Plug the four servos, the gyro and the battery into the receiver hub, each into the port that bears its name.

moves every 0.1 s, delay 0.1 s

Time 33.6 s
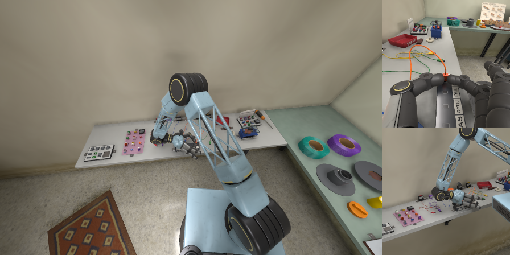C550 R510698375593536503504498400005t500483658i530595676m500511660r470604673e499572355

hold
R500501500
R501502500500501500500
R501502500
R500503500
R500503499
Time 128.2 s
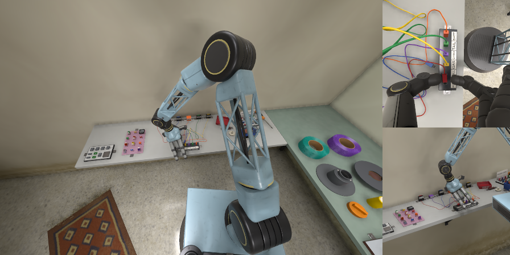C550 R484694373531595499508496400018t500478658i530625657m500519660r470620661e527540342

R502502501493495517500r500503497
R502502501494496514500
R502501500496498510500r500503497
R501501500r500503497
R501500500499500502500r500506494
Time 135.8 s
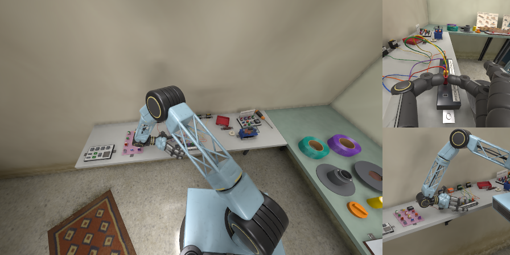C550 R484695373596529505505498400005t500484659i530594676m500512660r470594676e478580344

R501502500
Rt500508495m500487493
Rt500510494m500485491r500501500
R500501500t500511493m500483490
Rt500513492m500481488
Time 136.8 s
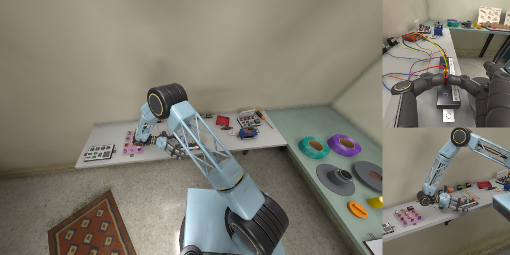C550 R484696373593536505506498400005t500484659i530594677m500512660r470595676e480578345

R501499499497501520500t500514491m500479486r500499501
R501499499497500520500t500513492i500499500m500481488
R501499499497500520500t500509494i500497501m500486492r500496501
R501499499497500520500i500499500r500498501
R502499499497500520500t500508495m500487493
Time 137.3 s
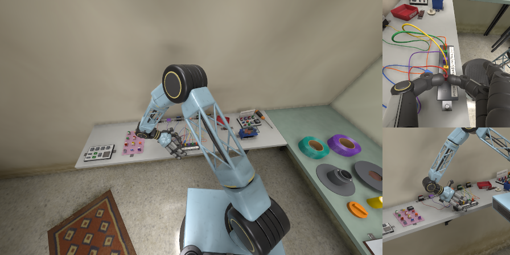C550 R484696372574567503507496400005t500484659i530593677m500512660r470592677e497560345

R502499500497501520500m500488493r500501500
R502499500497501520500i500501500m500487492r500501499
R503500500497500520500t500510494i500501500m500485491
R503500500497500520500t500508495m500487492
R503500500497500520500t500510495m500485491
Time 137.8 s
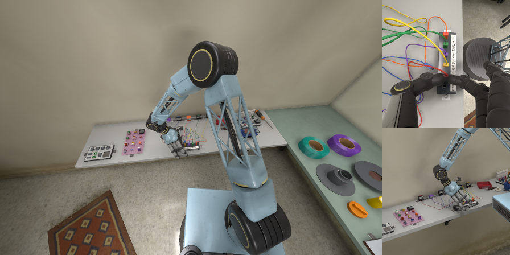C550 R484696372545589499508495400005t500484658i530594677m500512661r470593677e518546344

R502501500498500516500t500511494m500482489r500501500
R501501500498500511500t500512492i500501500m500480487
R500501500t500514491m500478485
Rt500515491m500476484
hold
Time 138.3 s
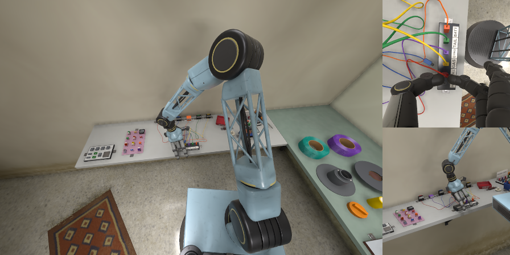C550 R484696372525597497509495401005t500484658i530595677m500512661r470595676e533540343

hold
R501502500
R501503500
R501506500
R501508500
R501509500
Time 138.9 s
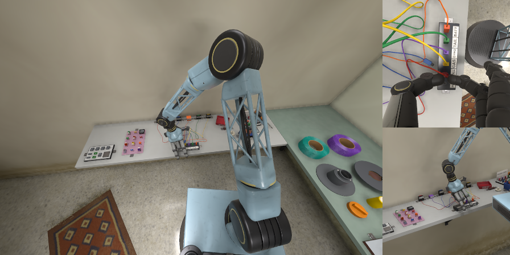C550 R484697372525597497509495401005t500484658i530595677m500512661r470595676e533540343

R501509500
R501508500
hold
hold
R502505499500501501500t500508496m500487493
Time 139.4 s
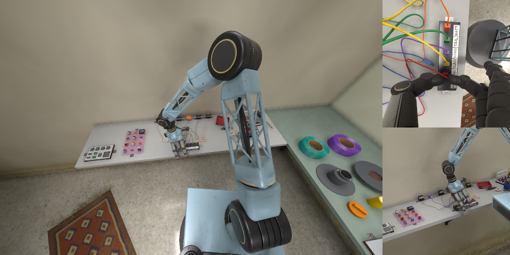C550 R483698373525597497509495401005t500484658i530595677m500512660r470595676e532541344

R502503499500501502500t500501500m500499500
R502503499499500502500t500499500m500501500
hold
Rt500499500m500502500
Rt500498500
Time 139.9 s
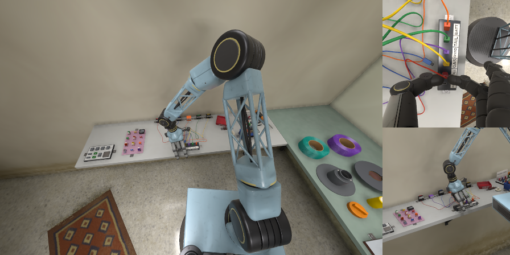C550 R484698372522597497509494401006t500483658i530595677m500513660r470595676e534541344

Rt500494501i500502499m500506501r500502499
Rt500490501i500515491m500509500r500515492
Rt500486501i500517491m500511500r500517491
Rt500491500i500516490r500520488
Rt500497500i500515489r500516489
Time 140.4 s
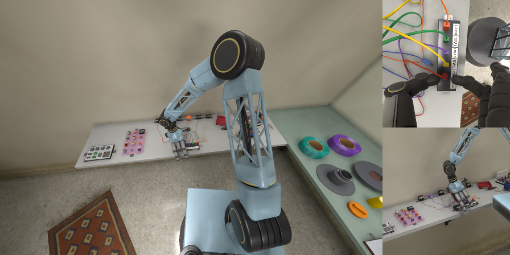C550 R484698372522597496509494401023t500475658i530606671m500521660r470606671e534541344

Ri500507494r500512491
R500499500i500508494r500507494
R500498500t500501500r500504496
R500497501499497500500i500506495
R500496501498493501500i500505496r500504496
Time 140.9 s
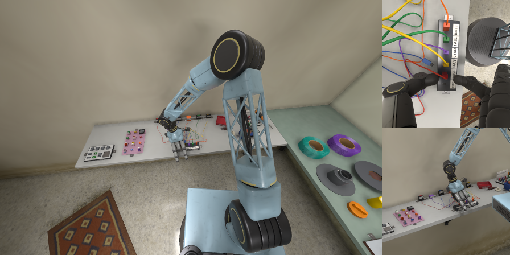C550 R484698372522597496509494401030t500472658i530617664m500525660r470622660e534541344

R499494500497489502500i500505496
R499492500495485503500
R499491500494483503500i500504496
R499490501494483504500
R498488500495483504500i500502498e514498500
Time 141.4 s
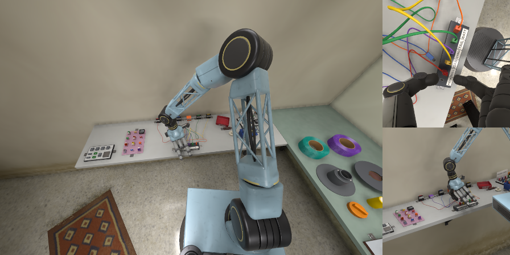C550 R483694372519598494535487407030t500472658i530623658m500525660r470622660e540541345

R498487500495483503500r500505496
R499486500494483503500
R500485501494483503500r500503497
R500484503495483503500
R498485504495483503500r500499500
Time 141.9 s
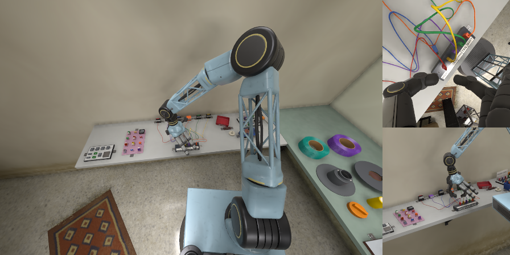C550 R483687373516598490562482423030t500472658i530625657m500525660r470625656e549540345

R497487507494483503500
R496489509494483503500
R495491511494483503500r500501500
R494493512494483503500r500500501
R495495513494484503500r500500501
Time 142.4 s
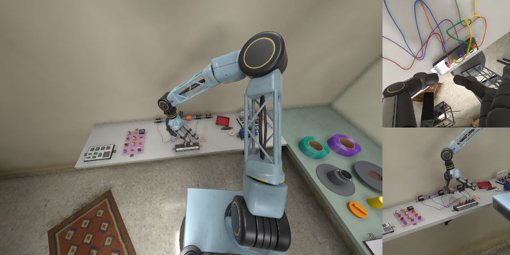C550 R480680377514598485586480453030t500472658i530625657m500526660r470626656e556544349

R495498513495484503500
R495504511495483503500
R496511509495483503500r500501499
R497514507495483504500
R498515504495483503500
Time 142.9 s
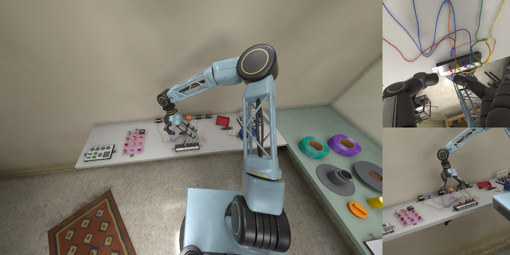C550 R478682383514597479597482485030t500472658i530625657m500526660r470623658e559555357

R499516502495483503500
R499516501495483503500
R500515500495483503500
R500515500495484503500
R500516500496488502500
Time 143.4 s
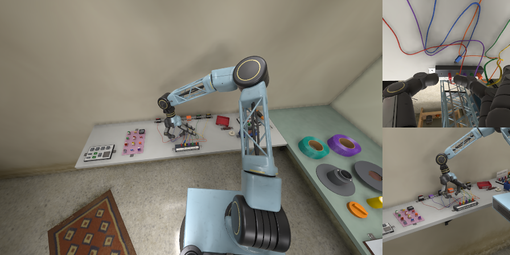C550 R477690384516595475597488519030t500472658i530625657m500526660r470623658e560567365

R500516500497492502500
R500514500499496501500
R501513500
R500509500500500500500
R500505500
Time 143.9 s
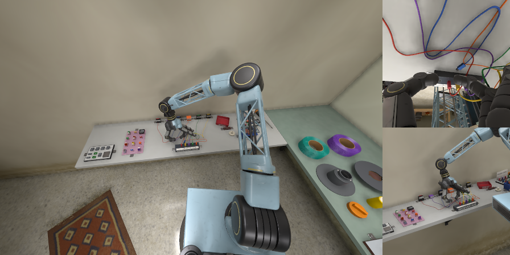C550 R478698384517595473595491530030t500472658i530625657m500526660r470623658e560574369

R500502500
hold
hold
R501504500
R502508500
R507512500
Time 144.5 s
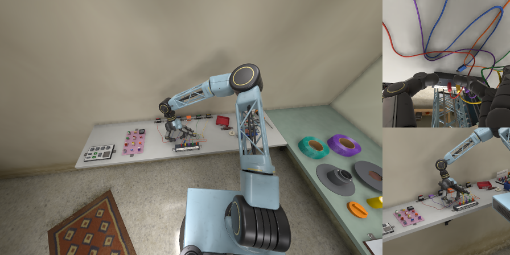C550 R477699384517595473595491530030t500472658i530625657m500526660r470623658e560576370

R512514501
R518510501
R521504501
R521502501500499500500
R517504501
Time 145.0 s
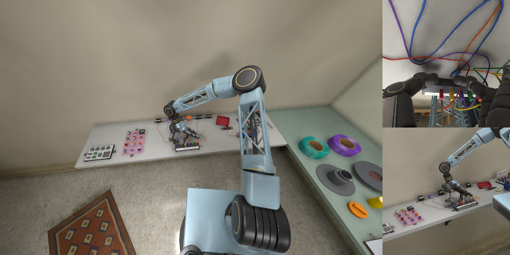C550 R485705384517595473595491530030t500472658i530625657m500525660r470623658e565577370

R510507501500500500500
R504508500
R501506500
R500504500
hold
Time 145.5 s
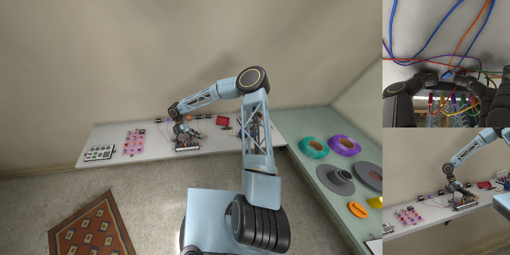C550 R490708385517595473595491530030t500472658i530625657m500525660r470623658e568578370

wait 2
Rt500503501m500496500
Rt500504501m500495500
Rm500495500
Rt500504501m500495500
Rt500503500m500495500
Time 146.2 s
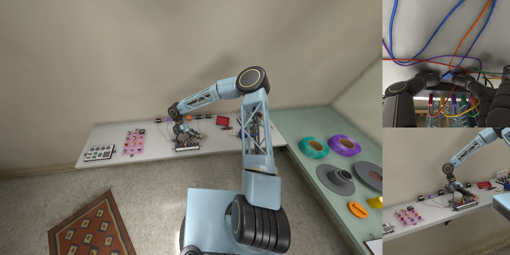C550 R490708385517595473595492530022t500475658i530625657m500521660r470623658e568578371

Rt500503500m500495500
Rt500503500m500495500
Rt500503500m500495500
Rt500500501m500499500
Rt500501499i500499501m500496498r500500499
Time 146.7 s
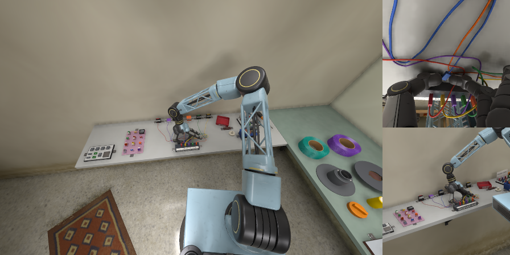C550 R490708385517595473595492530013t500479658i530625657m500515661r470623658e568578371

Rt500504498i500493506m500493496r500497502
Rt500506497m500490495r500493506
R500501500i500492506r500493506
Rt500504499i500492506m500494498r500494504
Rt500502499i500492506m500497499r500495504
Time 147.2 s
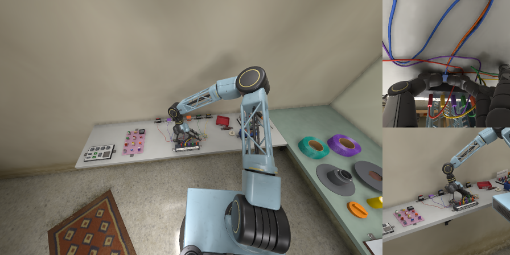C550 R490709385517595473595491530007t500481657i530618662m500511658r470615665e568579371

Rt500503499i500492505m500496498r500496503
Ri500492505m500496498r500494503
R499500500i500492505m500496499r500499500
R497500499t500503499i500492505r500503498
R494499499i500493504r500500499
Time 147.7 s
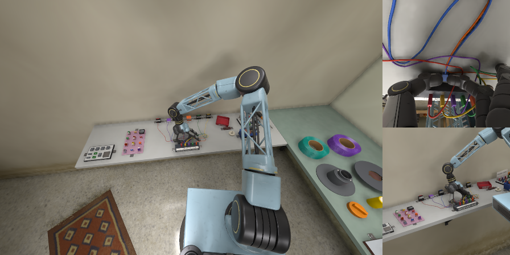C550 R490708385518595473595491530007t500481657i530614665m500511659r470607671e568578371

R491499499i500494504r500499500
R489500499t500504499i500496503m500495498r500501499
R489501499r500501499
R491501499
R493501499
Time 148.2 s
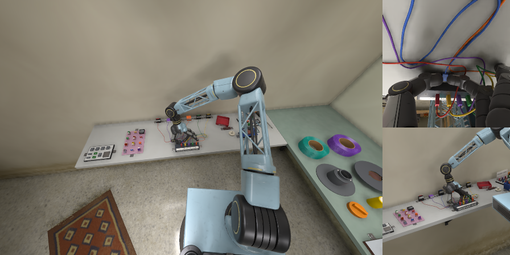C550 R486708385518595473595491530006t500481658i530612666m500511660r470609669e564579371

R496501499i500498502m500496498r500502499
Rt500501499i500503498m500500499r500508495
Rt500499500i500507495m500504500r500514490
R500501500i500510492m500506500r500513490
Ri500509492m500506500r500509492
